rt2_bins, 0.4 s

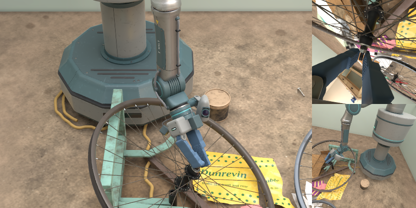R 599 268 234, 64 41 -65, -73 59 -34, 14. Camera 1489 171 1285, -73 -3 -68, -2 100 -2

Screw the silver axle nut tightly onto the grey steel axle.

0 129 128 128 130 112 99 232
